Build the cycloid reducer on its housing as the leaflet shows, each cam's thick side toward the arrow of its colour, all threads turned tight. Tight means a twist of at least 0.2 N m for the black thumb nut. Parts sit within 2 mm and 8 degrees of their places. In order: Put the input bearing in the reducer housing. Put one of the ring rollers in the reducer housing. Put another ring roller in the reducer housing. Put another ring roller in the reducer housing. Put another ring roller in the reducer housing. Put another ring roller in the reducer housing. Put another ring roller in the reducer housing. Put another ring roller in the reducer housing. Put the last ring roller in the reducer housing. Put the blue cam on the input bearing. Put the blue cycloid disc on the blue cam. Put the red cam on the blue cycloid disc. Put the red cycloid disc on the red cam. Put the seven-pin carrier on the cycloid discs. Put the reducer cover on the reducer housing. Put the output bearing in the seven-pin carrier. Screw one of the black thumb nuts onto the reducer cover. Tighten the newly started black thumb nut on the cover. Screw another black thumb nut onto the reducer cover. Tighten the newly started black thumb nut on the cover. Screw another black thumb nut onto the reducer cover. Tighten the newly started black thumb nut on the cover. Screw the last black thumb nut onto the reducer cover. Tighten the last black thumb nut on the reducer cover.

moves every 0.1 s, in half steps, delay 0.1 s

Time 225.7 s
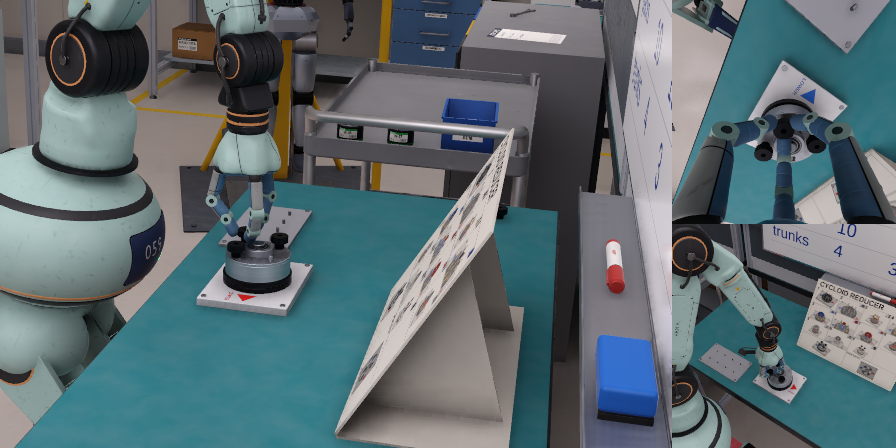C520 R474641634500600500597499474018t500483646i515508646m485509646e443503664

R500502500500618500500
R500500500500618500500
R500500500500618500500
R500502500501618498500
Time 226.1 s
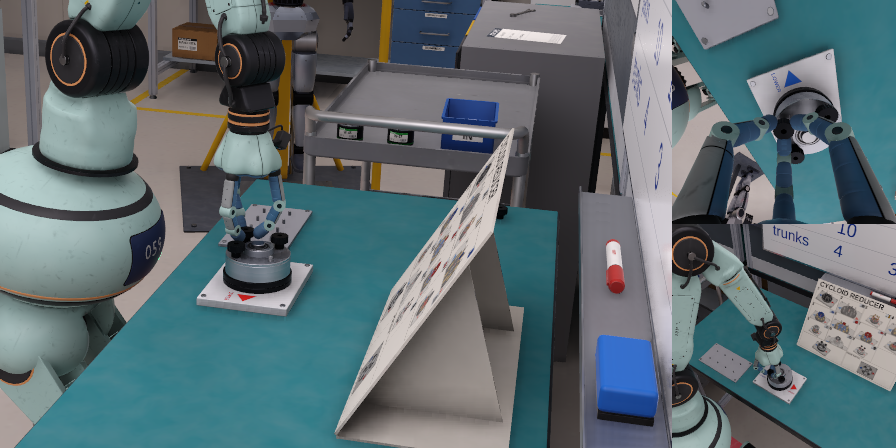C520 R474641634500600500539500408018t500483646i515508646m485509647e443503663

R500502500501620498500
R500500500500620500500
R500502500500620500500
R500502500500620500500i482492490
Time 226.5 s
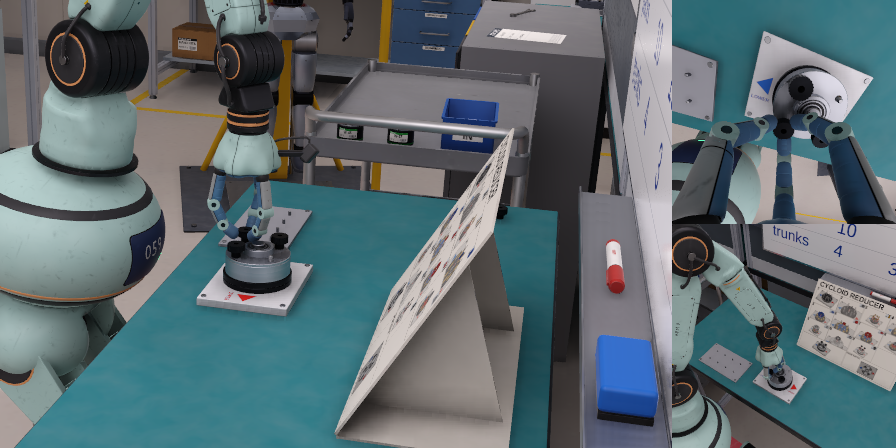C520 R474641634500600500453500412018t500483646i515508646m485509647e443503663

R500500500500618500500
R500500500500618500500
R500500500500618500500t500510495i486493493m513491492
R500500500500618500500t500504499i495497498m505497498
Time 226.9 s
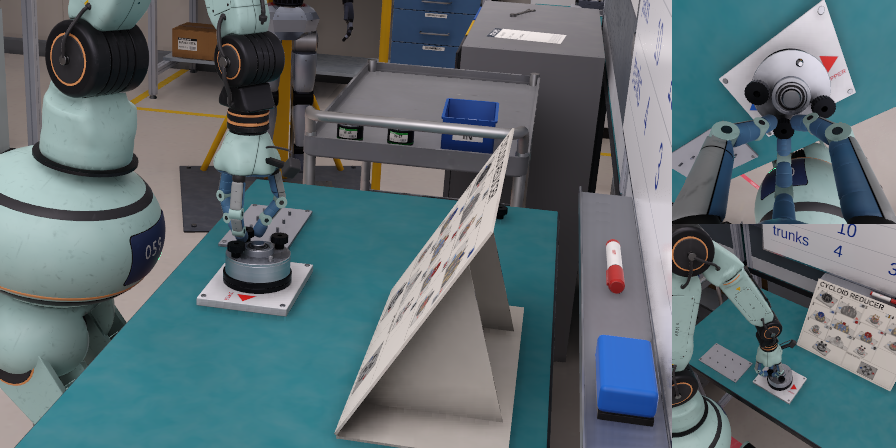C520 R474641634500600500402500482018t500483646i514509646m485509647e443503663

R500498500500602500500t500499500i501500500m499501500
R500494500500520500500t500497500i503501500m498501500
R500492500500430500500t500496500i503502500m497502500
R500494500500388500500
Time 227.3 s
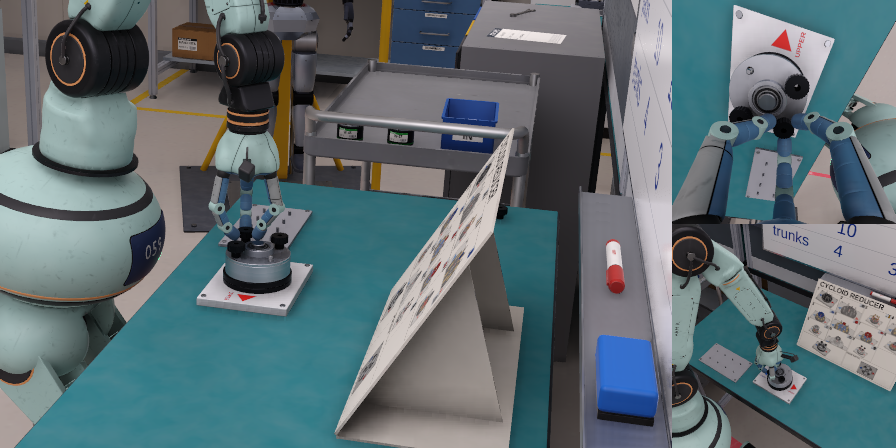C520 R474641634500600500408500539023t500480646i517509647m483510647e443502664

R502498501500382500500t500499500i502502500m497501500
R502500501500382500500t500499500i502501500
R500500500500382500500
R498500499500380500500
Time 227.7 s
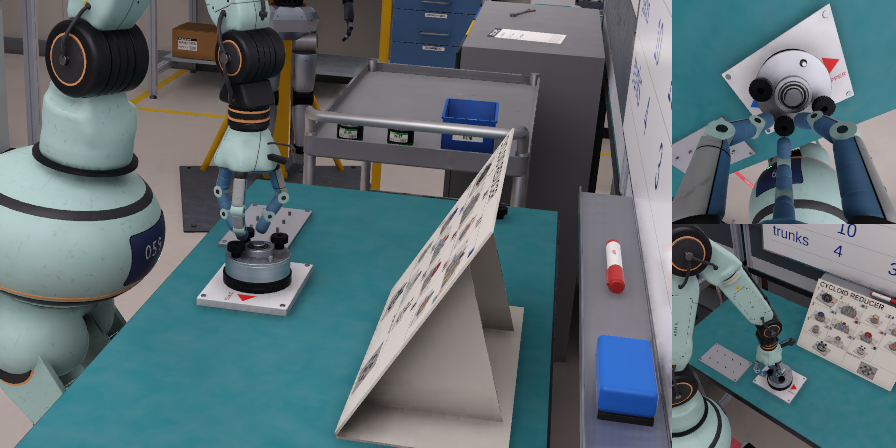C520 R474640634500600500410500456029t500478646i519511647m480511647e442502664

R500500500500382500500
R500500500500382500500
R500500500500382500500
R500500500500382500500
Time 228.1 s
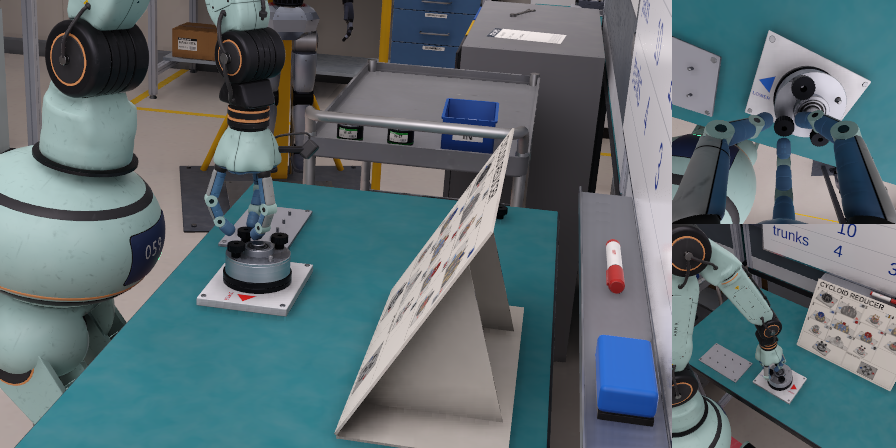C520 R474640634500600500479500402030t500477647i520511647m479511647e442502664

R500500500500382500500
R500500500500380500500
R500500500500382500500
R500500500500380500500
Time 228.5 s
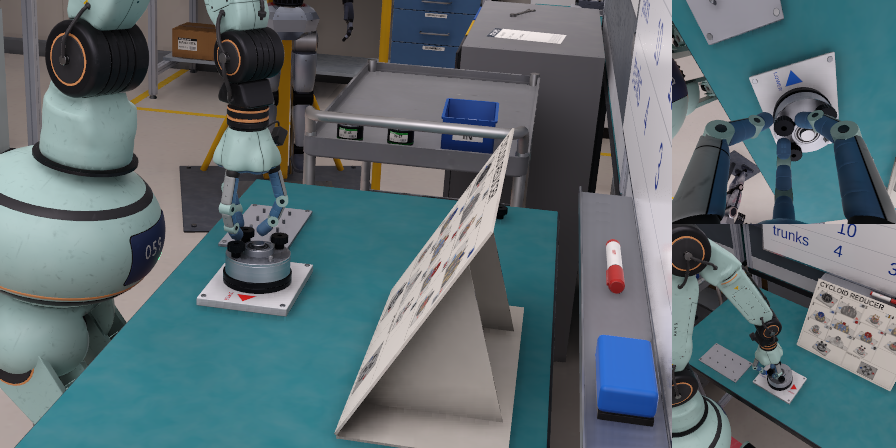C520 R474640634500600500563500423030t500477647i520511647m479511647e442502664

R500500500499382502500
R500500500499382502500
R500500500500382500500
R500500500500380500500
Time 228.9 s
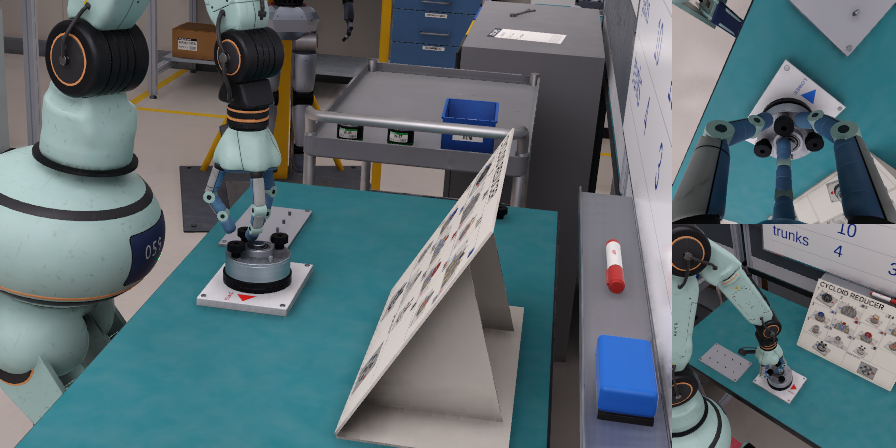C520 R474640634500600500600500501030t500477647i520511647m479511647e442502664

R500500500500380500500
R500500500499382502500
R500502500499380502500
R500502500500380500500
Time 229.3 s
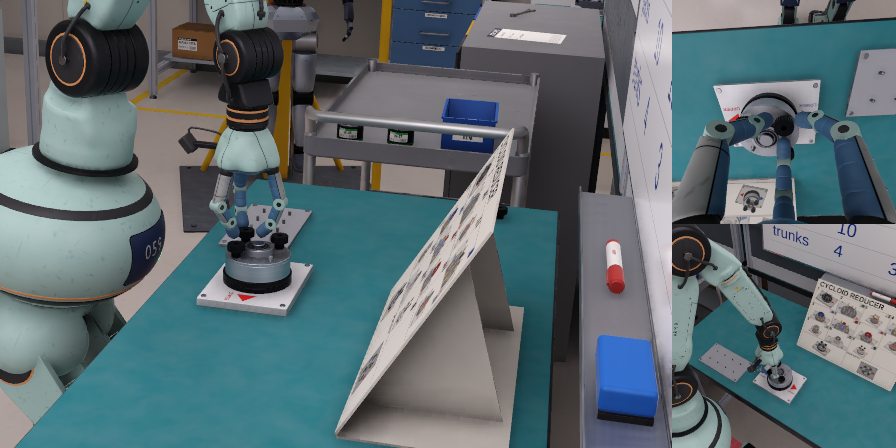C520 R474640634500600500562500579030t500477647i520511647m479511647e442502664

R500500500500382500500
R500502500500384500500
R500504500500390500500t500505500i495497500m505497500
R500506500500430500500
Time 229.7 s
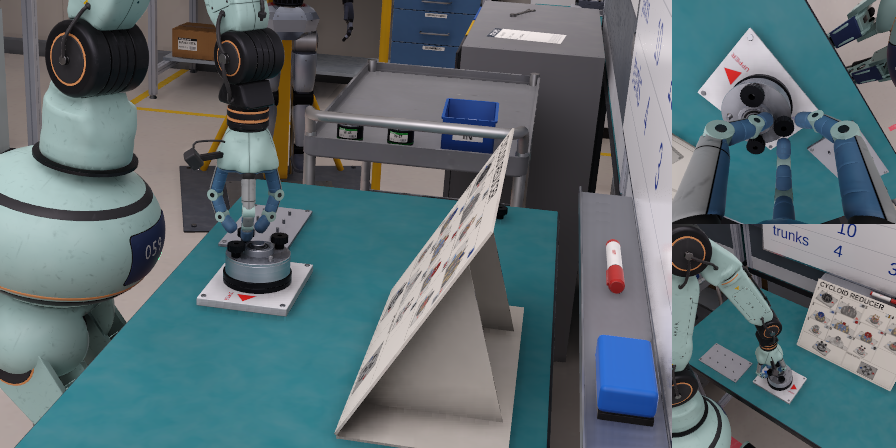C520 R474640634500600500477500597030t500477647i520511647m479511647e442502664

R500506500500476500500t500505500i495497500m505497500
Rt500501500i499499499m506497499
Rt500503499i495497498m505498498
Rt500508496i488493494m511494494
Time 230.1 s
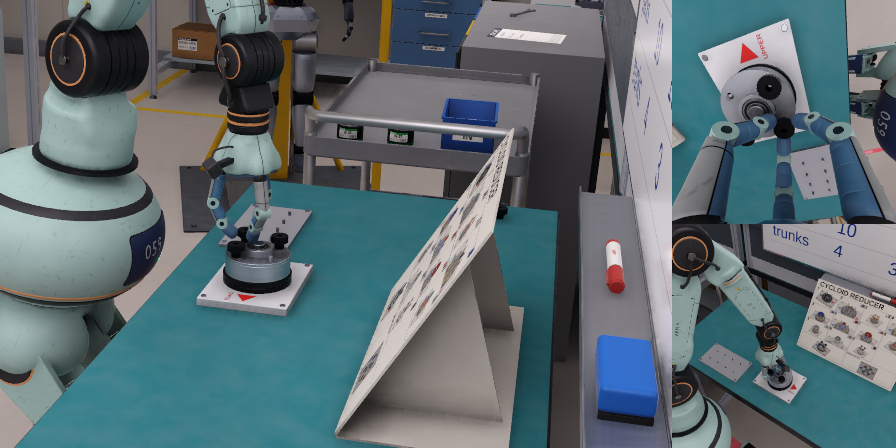C520 R474641634500600500448500585021t500481647i517509647m484509648e443503663

Rt500513494i482490490m517490490
R500502500500508500500t500510496i486493493m513493493
R500500500500550500500m512493493
R500500500500594500500t500510495i485492492m514492492
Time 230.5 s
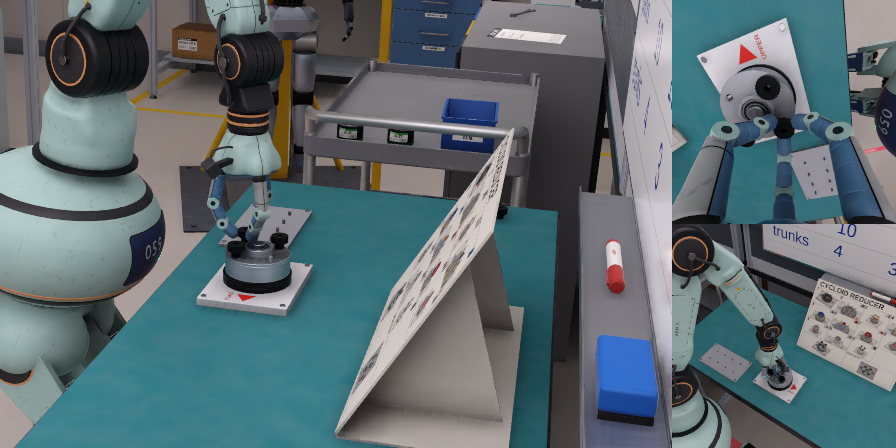C520 R474641634500600500462500593019t500482646i516509647m485509647e443503663

R500502500500614500500t500512494i483491491m515491491
R500502500500618500500t500513494i482490490m517490490
R500500500500620500500
R500500500500620500500t500513494
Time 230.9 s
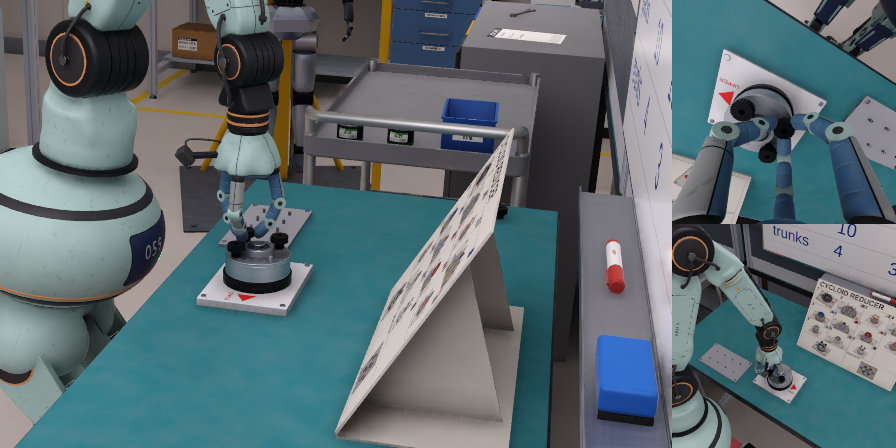C520 R474641634500600500537500593018t500483646i515508647m485509646e443503663

R500500500500620500500
R500500500501620498500
R500500500501620498500
R500500500500620500500
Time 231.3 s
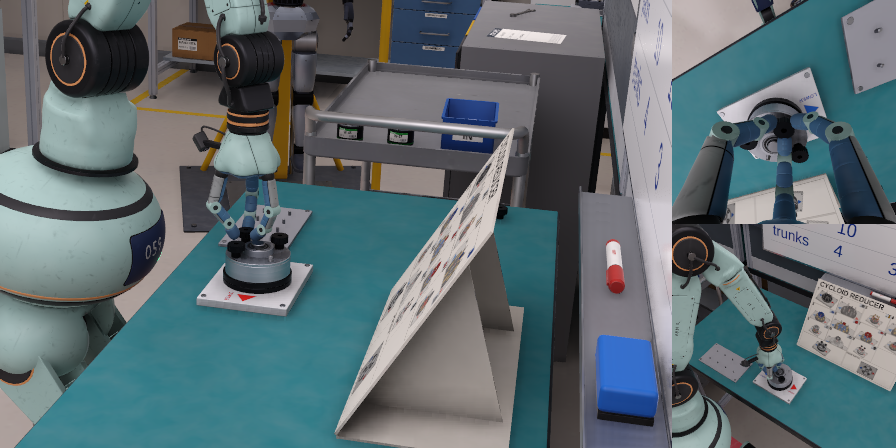C520 R474641634500600500596500529018t500482646i516508647m486509646e443503663

R500500500500618500500i481491489m515488490
R500500500500618500500
R500500500500618500500
R500500500501618498500
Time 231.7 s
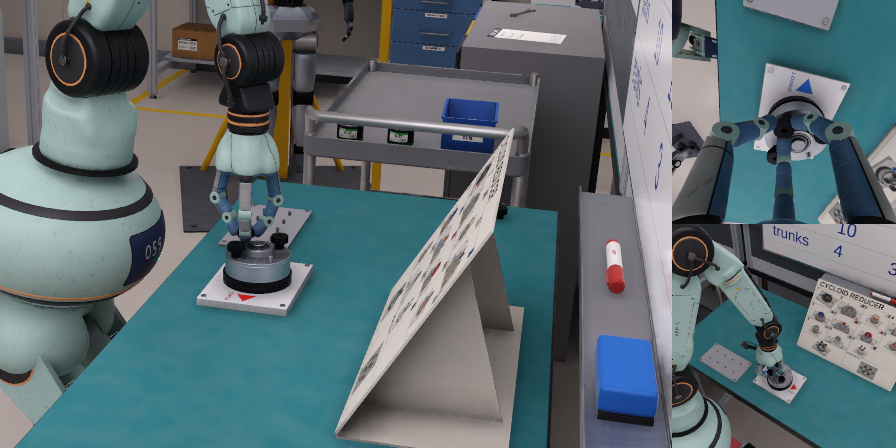C520 R474641634500600499582500443018t500482646i515508646m485508646e443503663

R500500500501618498500
R500500500500618500500
R500500500500620500500i483490490m517490490
R500500500500620500500
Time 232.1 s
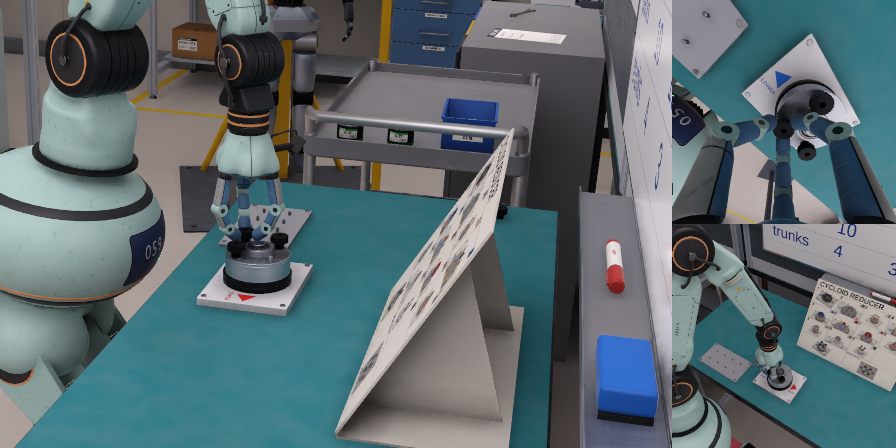C520 R474641634500600500508500400018t500482646i515508646m484508646e443503663

R500500500500620500500
R500500500500620500500
R500500500500618500500
R500500500500620500500
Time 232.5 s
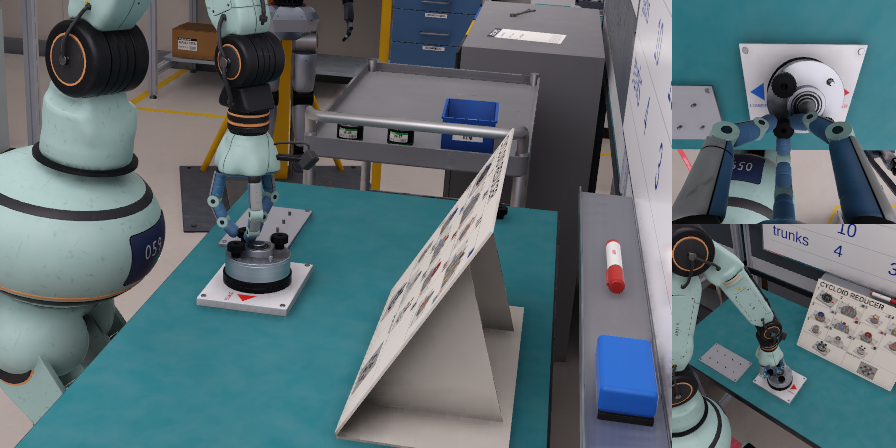C520 R474641634500600500426500433018t500482646i515507646m485508646e443503663

R500500500500618500500i482493491
R500500500500618500500t500510495i487494493m513492493
R500498500500618500500t500503499i496497498m505497498
R500496500500602500500t500499500i501499500m499501500
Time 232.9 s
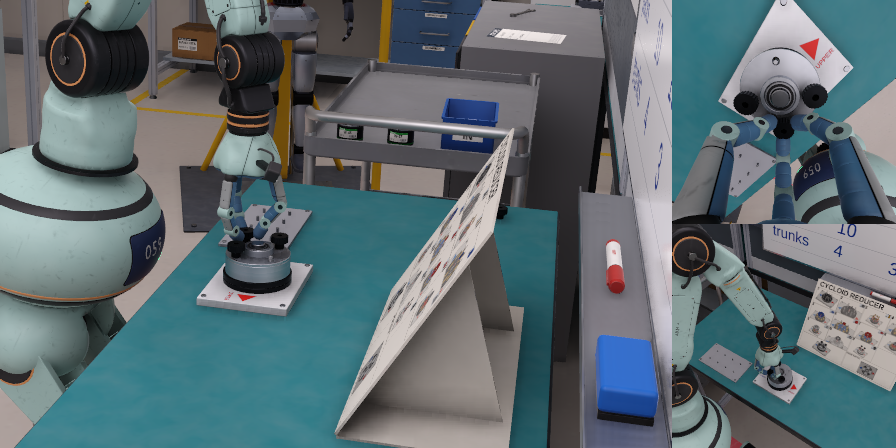C520 R474641634500600500401500516019t500482646i515509646m484508646e443503663

R500494500500518500500t500496500i502501500m497502500
R500492500500430500500t500496500i503501500m496501500
R500494500500390500500
R500498500500380500500t500499500
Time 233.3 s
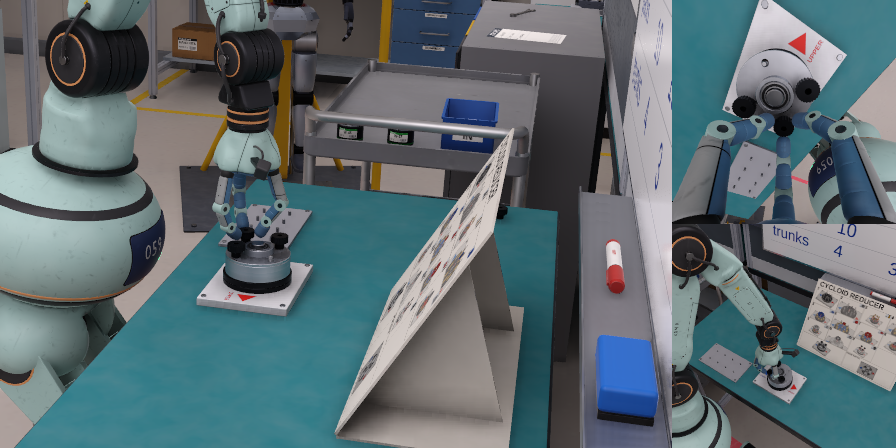C520 R474640634500600500401500511026t500478646i518509647m481510647e442502664

R500500500500380500500i501501500m499501500
R500500500500380500500t500499500i501502500
R500500500500380500500m500501500
R500500500500382500500m500501500
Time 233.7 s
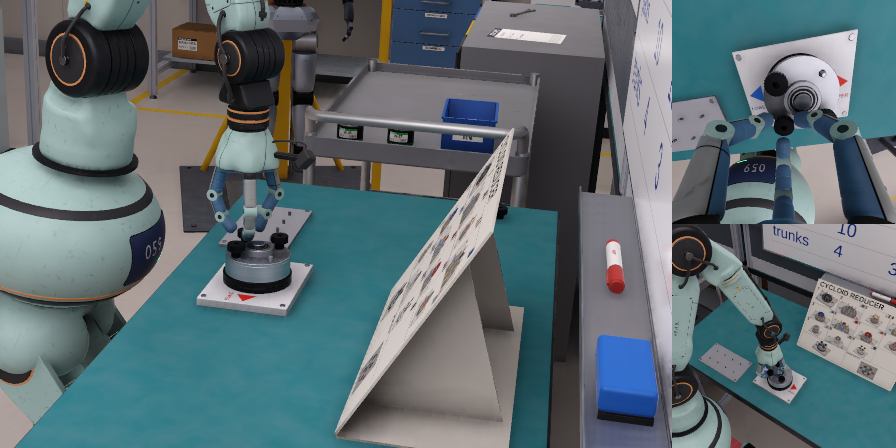C520 R474640634500600500431500428029t500477646i520511647m480511647e442502664

R500500500500382500500
R501500498500382500500
R501500498500380500500
R500500500500382500500
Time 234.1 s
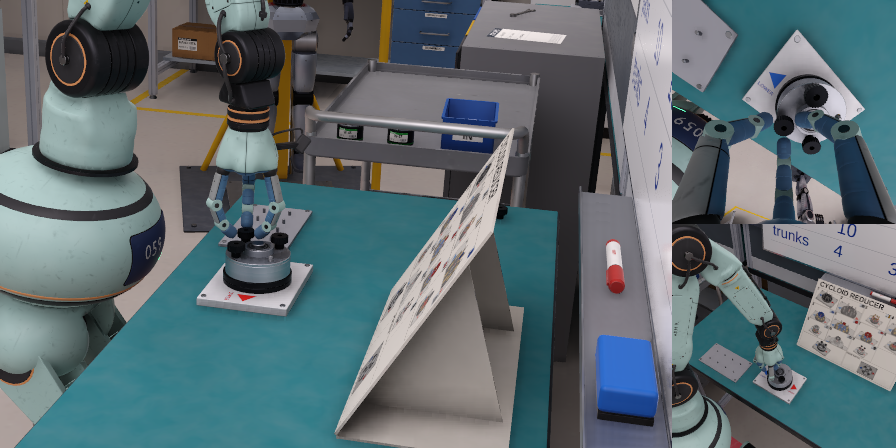C520 R474640634500600500524500403030t500477646i520511647m480511647e442502664

R499500502500384500500
R500500500500382500500
R500500500500382500500
R500500500500382500500
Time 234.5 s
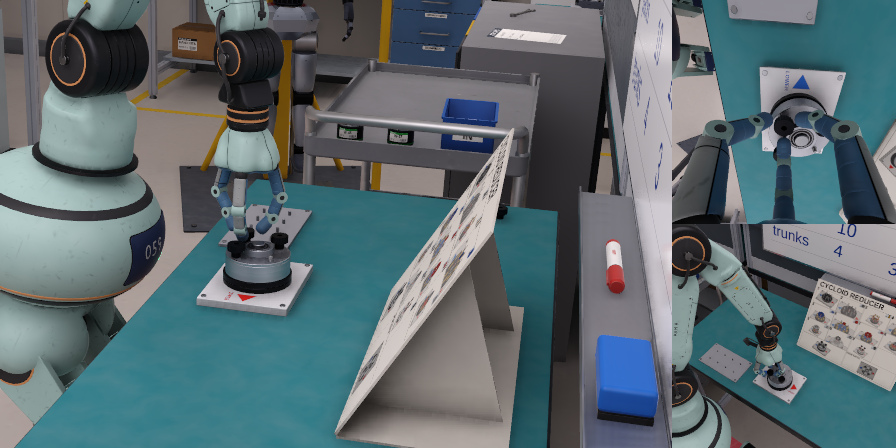C520 R474640634500600500585500448030t500477646i520511647m480511647e442502664

R500500500500380500500
R500500500499380502500
R500500500499382502500
R500500500500382500500
